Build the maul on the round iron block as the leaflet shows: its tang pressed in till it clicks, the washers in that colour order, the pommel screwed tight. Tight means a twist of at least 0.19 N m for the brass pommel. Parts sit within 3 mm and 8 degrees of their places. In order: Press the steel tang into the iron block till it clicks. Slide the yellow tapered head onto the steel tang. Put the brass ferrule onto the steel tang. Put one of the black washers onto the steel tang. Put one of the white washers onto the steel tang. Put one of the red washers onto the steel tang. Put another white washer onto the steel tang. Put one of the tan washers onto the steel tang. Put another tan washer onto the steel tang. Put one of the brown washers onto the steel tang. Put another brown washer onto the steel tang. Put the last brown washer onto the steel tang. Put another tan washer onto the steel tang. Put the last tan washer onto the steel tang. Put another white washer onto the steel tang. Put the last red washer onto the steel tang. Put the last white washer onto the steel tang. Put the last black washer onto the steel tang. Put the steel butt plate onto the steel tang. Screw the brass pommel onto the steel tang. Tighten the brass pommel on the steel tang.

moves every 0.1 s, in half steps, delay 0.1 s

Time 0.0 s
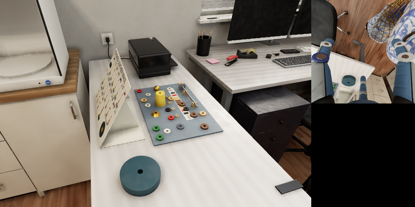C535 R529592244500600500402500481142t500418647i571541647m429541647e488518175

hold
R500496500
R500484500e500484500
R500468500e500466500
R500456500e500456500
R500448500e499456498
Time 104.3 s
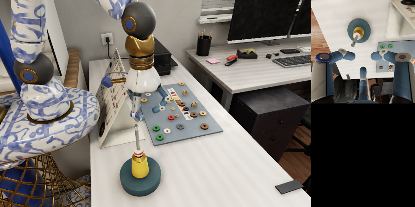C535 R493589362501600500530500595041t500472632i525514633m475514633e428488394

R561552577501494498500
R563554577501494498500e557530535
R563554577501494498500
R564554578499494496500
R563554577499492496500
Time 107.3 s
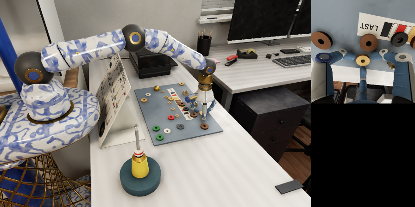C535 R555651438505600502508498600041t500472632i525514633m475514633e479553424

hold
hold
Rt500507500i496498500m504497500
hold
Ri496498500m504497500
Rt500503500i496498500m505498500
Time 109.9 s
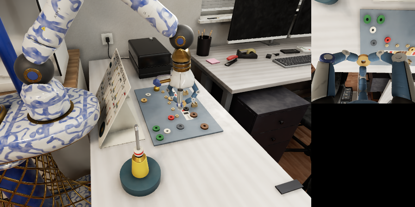C535 R520605396507600501524497597027t500478632i519510632m481510632e448498407

R441442422499508502500
R439442425501508502500
R439442425501510502500
R439446423499512502500
R438452419499510502500
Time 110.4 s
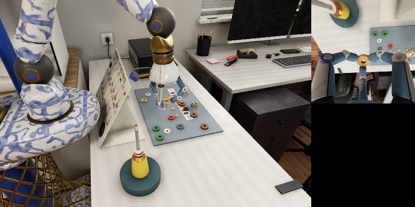C535 R506591378507600501531497595027t500478632i519510632m481510632e434490399

R435460418
R435470418
R435480418
R444490428
R459496447
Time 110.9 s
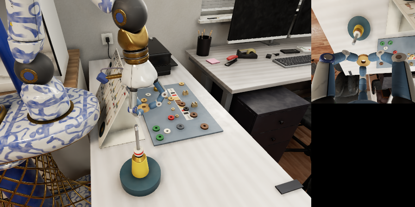C535 R488583356507600501534497594027t500478632i519510632m481510632e419485391

R475498469
hold
R497500497
hold
hold
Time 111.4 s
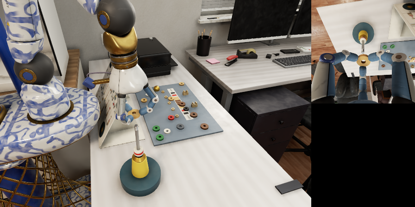C535 R485583352506600501534497594027t500478632i519510632m481510632e418485391

R503518497
R505536497t500502498m505499498
R505540497
R502534499
R498528501
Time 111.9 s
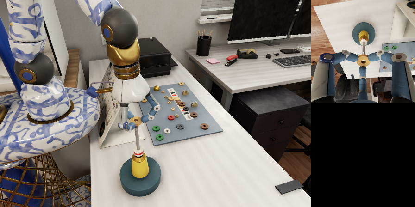C535 R486590351506600501534497594027t500478631i519510632m481510632e423486391

R500526500e518506506
R500538500
R500554500
R500568500t500502500i495499498
R500570500
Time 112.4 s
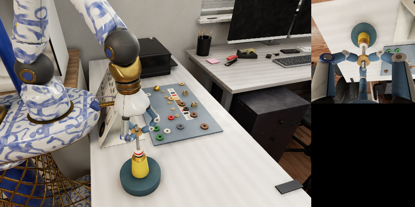C535 R486601351506600501534498594027t500479631i519511632m481511632e429488391

R500556500
R498536501
R498516501t500502499
hold
R500500500
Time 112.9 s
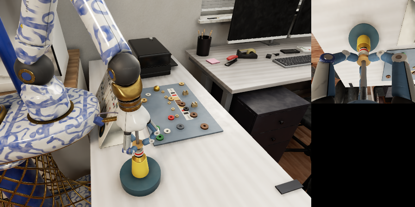C535 R485612351506600500534498594027t500479632i519511632m481511632e438492390

hold
Rt500501499i496499498m504499498
Ri499499500m501500500
Rt500499500i501500500m499500500
Ri501501500m499501500
Rt500498500i501501499m499501499
Rt500497500i502501500m498501500
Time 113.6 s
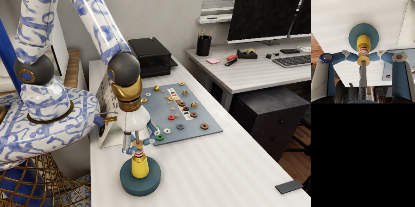C535 R486612351506600500534498594030t500478632i520511632m480511633e437492390

Rt500495500i504502500m496502500
Rm496502500
hold
Rt500498501i501501500m499501500
R500496500t500499501
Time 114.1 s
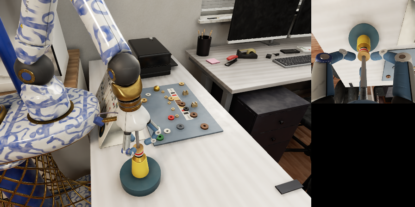C535 R486612351506600500534498594040t500472632i524514632m476514632e437492390

R500476500
R500452500
R500424500
R502406501
R508402514501496502500
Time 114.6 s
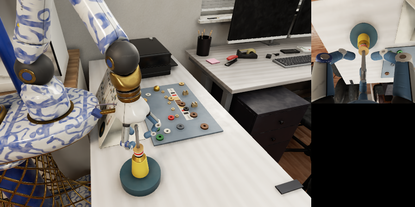C535 R486602351506600500534498594041t500472633i524514632m476514632e431489391

R516416531501492502500
R532458558501482502500
R546504581499474502500
R551532592499470502500
R551542594500468500500
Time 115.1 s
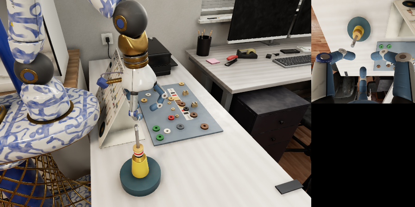C535 R492587362505600500523498597041t500472633i524514632m476514632e423486393

R546544596500468500500
R542546597500468500500e541518537
R534546599500468500500
R528546600500468500500
R522548602500466500500
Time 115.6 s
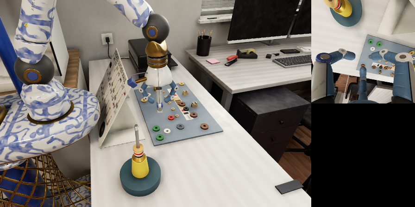C535 R503599388503600501495500600041t500472633i524514632m476514632e434491402

R518550601500464500500
R510552601500464500500
R501550601500464500500
R493550601500466500500
R487552601502466499500
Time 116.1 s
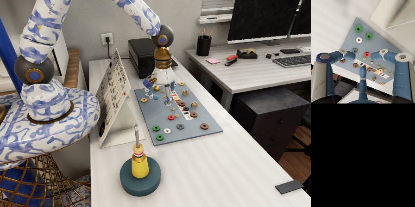C535 R506614417502600500461500592041t500472633i524514632m476514632e444498413

R478552599502464499500e514522546
R469550597500464500500
R461550595500464500500
R456550592500464500500
R450550587500466500500
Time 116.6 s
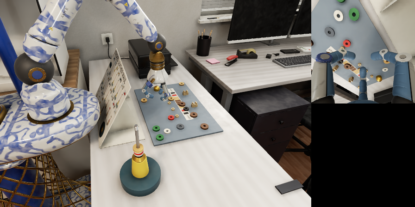C535 R499628443501600501433500574041t500472633i524514632m476514632e447504426

R444548587500468500500
R443546581501468502500
R445542574501470502500
R455532559500476500500
R469522541500484500500
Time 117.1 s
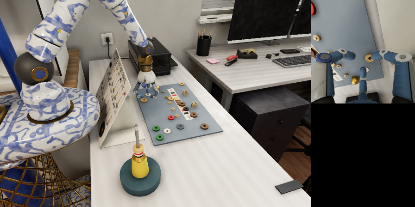C535 R485640464500600500415500552041t500472633i524514632m476514632e445510437

R485512521
R496504507
hold
hold
R499512498
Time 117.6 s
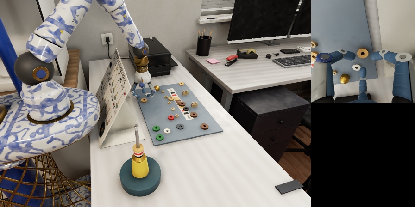C535 R482642468500600500412500548041t500472633i524514632m476514632e445511439

R501526498502498499500
R501532498e509518512
R499528498
R499524498
R500520500
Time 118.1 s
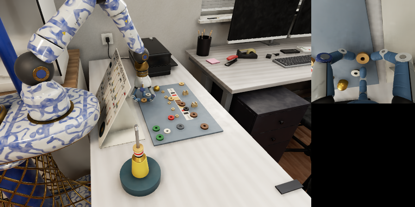C535 R482649467500600500412500548041t500472633i524514632m476514632e447515441

R500512500
hold
hold
Rt500504500i498499500m502499500
Rt500506500i496498500m504498500
Ri496498500m504498500
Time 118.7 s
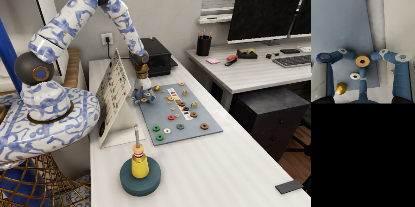C535 R482651467500600500412500548038t500474633i524514632m477513632e448517442

Rt500503500i496498500m504498500
Rt500503500i496498500m504498500
Ri496497500m504498500
Rt500499499i499499499m501499499
Rt500501498i496498497m504498497
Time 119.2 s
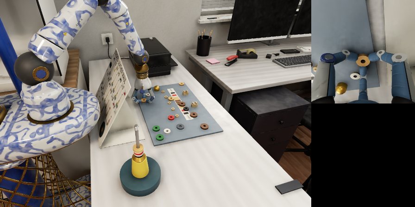C535 R482651467500600501412500548028t500478633i519511633m481511633e448517442

R500498500m504497497
R500480500t500504498i495498498m505497498
R501456498
R505432486500504500500t500503499
R512418476500508500500i496497498
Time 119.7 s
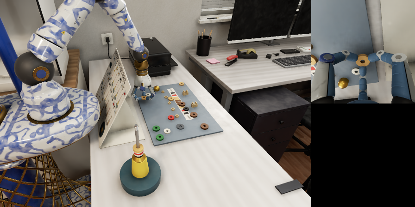C535 R482643466500600501412500548027t500478632i518511632m481511632e445511439

R522418459500520500500
R529422445498530501500
R535424435499534502500
R536424431501536502500
R532426425500536500500
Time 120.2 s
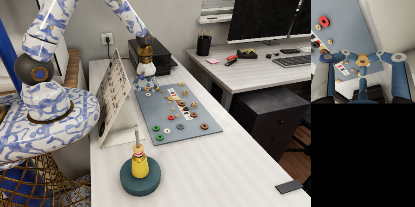C535 R489624454500600501425500566027t500478632i519510632m481510632e440501428

R527428423498536501500
R523432422498536501500e472474464
R521436420498538501500e473476466
R516440417498538501500e474478463
R513444414501536502500e476480463
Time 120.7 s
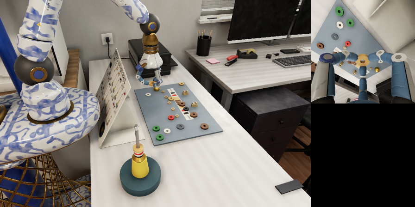C535 R496604432501600501454500589027t500478632i519510632m481510632e432491414

R506448414501536502500
R501452415498538501500
R496456412498538501500
R491460409498536501500
R487466408498536501500
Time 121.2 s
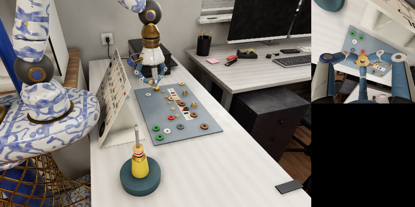C535 R496592411501600501483499599027t500478632i519510632m481510632e426488406

R483470409499538502500
R476474407499538502500
R471476406500536500500
R470480407500536500500
R471486406498536501500
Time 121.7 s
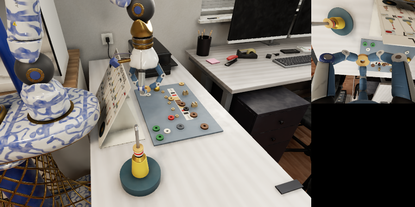C535 R490585386501600501516499599027t500478632i519510632m481510632e418485398

R477490405499530502500m504496497
R483492403499520502500
R489494404498510501500
R494496406
R499498424
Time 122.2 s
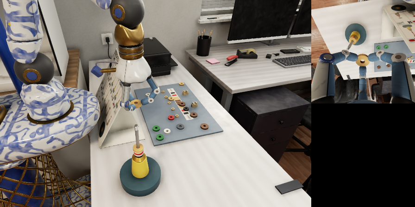C535 R485582361500600501535499594027t500478633i519510632m481510632e417485393

R501500448
R501500473
hold
hold
hold
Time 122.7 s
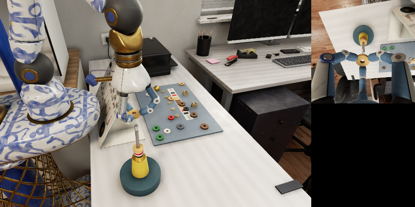C535 R485582351500600500535500594027t500478633i519510632m481510632e422486392

R502518501
R503536503
R503544503
R502538501
R500530500i497497498
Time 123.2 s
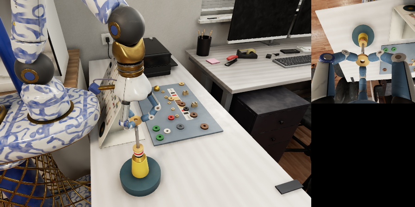C535 R486589352500600500535500594027t500478633i519510632m481510632e426487393

R500524500
R501536502
R500554500
R500568500e547520504
R500572500
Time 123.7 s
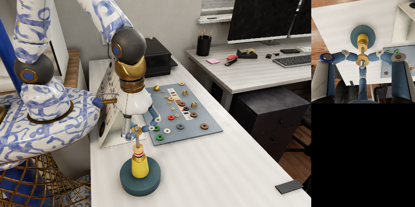C535 R486600352500600500535500594027t500477633i519510632m481510632e432489393

R500556500
R498536501
R498516501
hold
R500500500
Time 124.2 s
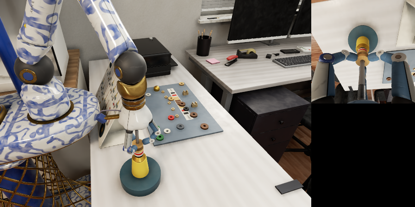C535 R486611352500600500535500594027t500477633i519510632m481510632e440493393

hold
Rt500502499i498498499m503498499
Rt500501500i499499500m501499500
Rt500499500i501500500m499500500
Rt500499500i501501500m499501500
Rt500498499i502501499m498501499
Rt500498500i502501500
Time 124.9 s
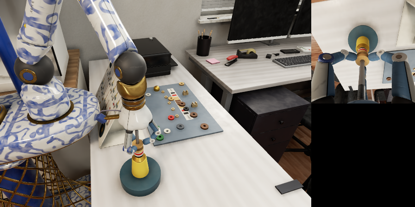C535 R486611352501600500535500594030t500475633i520510632m480510632e440493393

Rt500495500i505503500m495503500
Ri505504501m495504501
hold
Ri502502500
R500496500m499501500
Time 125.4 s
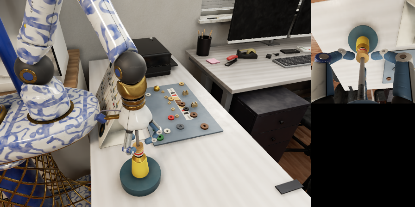C535 R486611352501600500535500594042t500470633i525514633m475514632e440493393

R500480500
R500458500
R500430500
R502412501
R510406508
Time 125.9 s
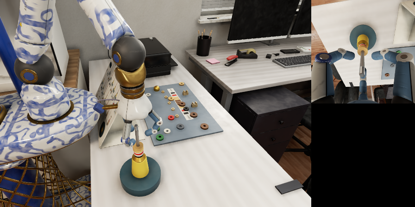C535 R486600352501600500535500594044t500470633i526515632m474515632e434490393

R522414519
R543462538501498502500
R560516555501496502500
R570550562501494502500
R568556563500494500500e568532532
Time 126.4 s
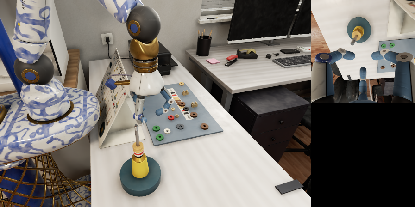C535 R496591361500600500533500594044t500470633i526515632m474515632e431489396

R566558561e566536532
R568558563501496498500e564538531
R568560561501494498500
R568560561501494498500
R568558563499496498500
